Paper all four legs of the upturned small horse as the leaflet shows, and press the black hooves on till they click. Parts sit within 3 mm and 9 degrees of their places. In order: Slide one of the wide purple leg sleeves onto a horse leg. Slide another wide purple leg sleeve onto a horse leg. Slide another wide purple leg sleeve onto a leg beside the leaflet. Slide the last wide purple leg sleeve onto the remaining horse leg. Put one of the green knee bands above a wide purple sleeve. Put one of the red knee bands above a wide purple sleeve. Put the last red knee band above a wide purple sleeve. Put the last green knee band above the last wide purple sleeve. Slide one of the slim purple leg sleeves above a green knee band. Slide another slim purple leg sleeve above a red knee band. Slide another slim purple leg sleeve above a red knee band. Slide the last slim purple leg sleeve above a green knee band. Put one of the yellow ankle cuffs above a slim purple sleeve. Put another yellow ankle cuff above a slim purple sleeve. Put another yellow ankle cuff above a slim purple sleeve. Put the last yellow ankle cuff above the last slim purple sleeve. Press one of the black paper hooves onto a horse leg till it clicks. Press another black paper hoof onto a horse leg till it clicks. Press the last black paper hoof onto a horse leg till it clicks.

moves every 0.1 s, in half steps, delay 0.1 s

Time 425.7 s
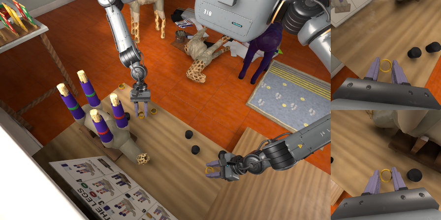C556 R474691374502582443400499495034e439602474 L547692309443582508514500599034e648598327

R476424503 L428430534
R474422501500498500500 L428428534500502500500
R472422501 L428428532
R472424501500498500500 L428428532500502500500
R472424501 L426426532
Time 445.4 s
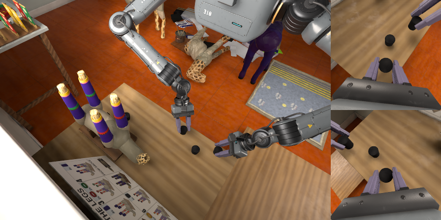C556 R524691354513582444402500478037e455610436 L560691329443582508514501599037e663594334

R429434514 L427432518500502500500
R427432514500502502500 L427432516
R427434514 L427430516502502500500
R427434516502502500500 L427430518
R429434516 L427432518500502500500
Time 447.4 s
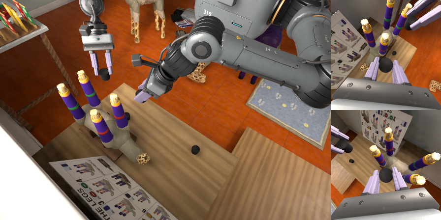C556 R443618371508582443401500486037e435569484 L477618348444582512521500598037e587572324

R415474512 L410476509
R421486512500502502500 L418486506500500500500
R442494509 L440494503
R466498506 L466498500
R486502501 L486500499
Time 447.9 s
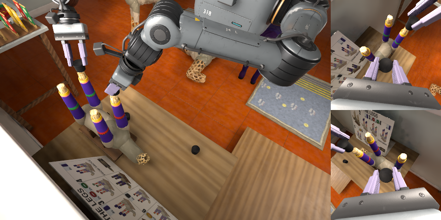C556 R425614374507582443401499487037e436568485 L458615349444582512522500598037e570567333

R496502498
hold
hold
R500506500 L500506498
R500512502 L502514498
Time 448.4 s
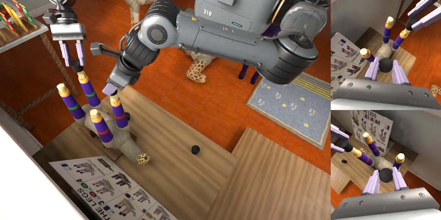C556 R424615374507582443401499487037e436568485 L458615349444582512522500598037e569567334

R500520502 L502522498
R500528500 L500528500
R500534500 L500532500
R500534500 L500534500
R500528500 L500530500
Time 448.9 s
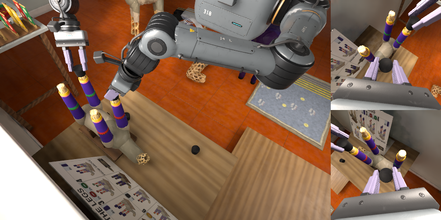C556 R424622374507582443401499487037e435571486 L458623349444582512522500598037e570571333

R500522500 L500522500
R500516500 L500516500
R500514500 L500514500
L502514500
R500514500
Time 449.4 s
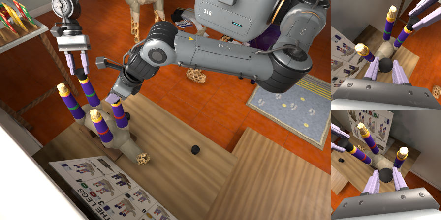C556 R425625374507581442401500487037e435572486 L458625349443581512522500598038e570573332

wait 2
R500506500 L502508500
R500500500 L502502500
R500496500 L502498500
R500494500 L500494500
hold
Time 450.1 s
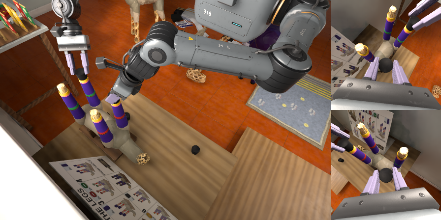C556 R425625374507582443401500487037e435572486 L458625349444582512522500598038e570573333

hold
R500492498500500500519 L500494500500500500518
hold
hold
hold
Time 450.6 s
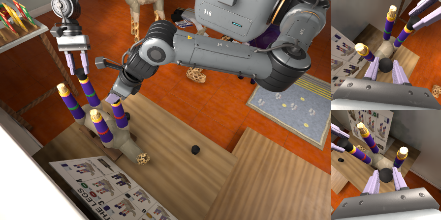C556 R425625374507582443401500487040e435572486 L458625349444582512522500598048e569572333

R498502504
hold
R500504508 L508502498
R499500516 L522500495
R500508532500500498500 L544506490
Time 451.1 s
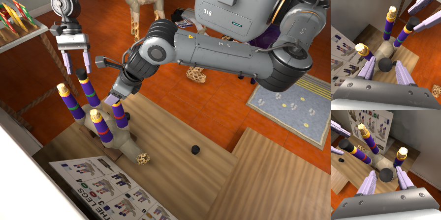C556 R424624375507582443401500487056e435572487 L459624348444582512522500598056e572573331

R505522550 L569518484502500500500
R515542555 L585534484
R524558545500498500500 L591548483500498500500
R530570533500494500500 L589560483500494500500
R533574522500492500500 L585566482500492500500
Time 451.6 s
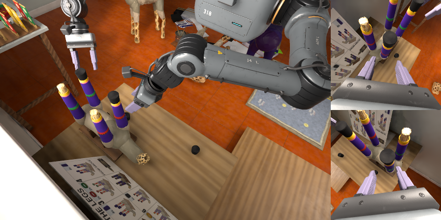C556 R429636388508582443401500485056e438576500 L482635344444582511519500598056e593581322

R535574512500492500500e503514512 L581568484500492500500
R536574504500492500500 L579570484502492498500
R538574498500490500500 L579572484502492500500
R540574492500490500500 L577572484500490500500e582528498
R539574486500490500500 L579576486500490500500
